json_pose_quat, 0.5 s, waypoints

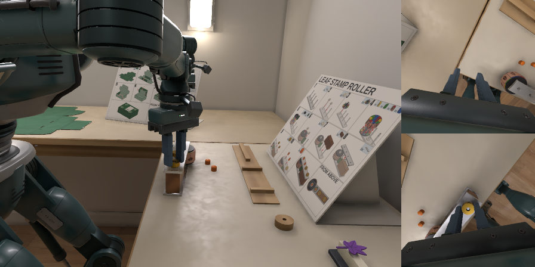R 383 -51 83, 0 0 -100, -72 -70 0, 26. L 401 310 130, 1 -1 -100, 21 -98 1, 36. Base. Camera 410 -676 328, 5 96 -28, 100 -4 3
{"right": {"position": [0.383, -0.051, 0.083], "rotation": [0.001, -0.921, 0.390, -0.002], "gripper": 0.026}, "left": {"position": [0.401, 0.310, 0.130], "rotation": [0.005, 0.994, 0.107, 0.002], "gripper": 0.036}, "base": [0.000, 0.000, 0.000]}

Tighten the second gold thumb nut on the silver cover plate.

{"right": {"position": [0.383, -0.051, 0.076], "rotation": [0.000, -0.700, 0.714, -0.002], "gripper": 0.000}}
